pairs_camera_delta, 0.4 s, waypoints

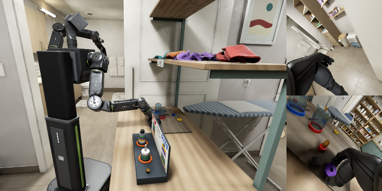R 79 215 990, -2 96 27, 98 -3 17, 33, tips 13 12 104, 20 58 106, 5 58 105, -8 34 55, -18 33 50. L -406 -400 1394, -2 96 27, -31 25 -92, 81, tips 13 10 103, 18 -89 104, 3 -90 105, -11 -90 102, -24 -88 86. Base. Camera 493, 2 -96 -27

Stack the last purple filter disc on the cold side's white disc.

R: position x=-5 y=-13 z=-6 rotation rx=+0.0 ry=-0.5 rz=-0.1 grip=-18 thumb thumb_x=+1 thumb_y=+19 thumb_z=-3 index index_x=-1 index_y=-8 index_z=-2 middle middle_x=+0 middle_y=-10 middle_z=-3 ring ring_x=+0 ring_y=+0 ring_z=-3 little little_x=+0 little_y=+0 little_z=-2 | L: position x=+0 y=+0 z=+0 rotation rx=+0.1 ry=+0.0 rz=+0.0 | base forward=+0 left=+0 turn_left=+0.0
